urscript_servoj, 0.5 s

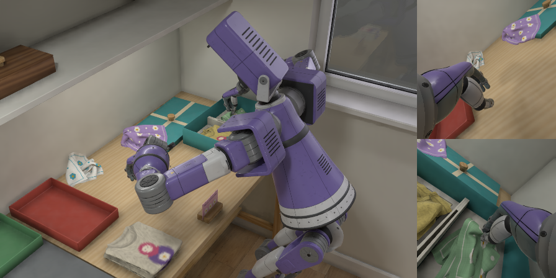R joints 111 78 -114 82 86 -27 11, 508 -493 50, -4 0 -100, 100 -4 -4, 0, tips 14 35 125, 21 48 125, 6 50 127, -13 47 122. L joints 91 63 -80 121 42 -62 57, 496 196 110, 0 0 -100, -98 17 0, 26, tips 15 -26 124, 21 -68 125, 4 -67 125, -13 -68 122. Torso joints 426. Base. Camera -515 1331 1281, 44 -70 -55, -85 -53 0
servoj([1.9330, 1.3540, -1.9847, 1.4268, 1.5033, -0.4653, 0.1950]) # right
rq_move(255) # right
set_thumb([0.014, 0.035, 0.125]) # right
set_index([0.021, 0.048, 0.125]) # right
set_middle([0.006, 0.050, 0.127]) # right
set_ring([-0.013, 0.047, 0.122]) # right
servoj([1.5812, 1.0921, -1.4004, 2.1112, 0.7359, -1.0771, 1.0033]) # left
rq_move(185) # left
set_thumb([0.015, -0.026, 0.124]) # left
set_index([0.021, -0.068, 0.125]) # left
set_middle([0.004, -0.067, 0.125]) # left
set_ring([-0.013, -0.068, 0.122]) # left
set_torso([0.426])
set_base([0.000, 0.000, 0.0000])

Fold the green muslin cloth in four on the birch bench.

servoj([2.0213, 1.5514, -1.8966, 1.6554, 1.3878, -0.5948, 0.2479]) # right
set_thumb([0.019, 0.072, 0.108]) # right
set_index([0.019, 0.029, 0.116]) # right
set_middle([0.005, 0.037, 0.120]) # right
set_ring([-0.013, 0.048, 0.121]) # right
rq_move(184) # left
set_thumb([0.014, -0.026, 0.124]) # left
set_middle([0.004, -0.068, 0.125]) # left
set_base([0.000, 0.000, -0.0001])
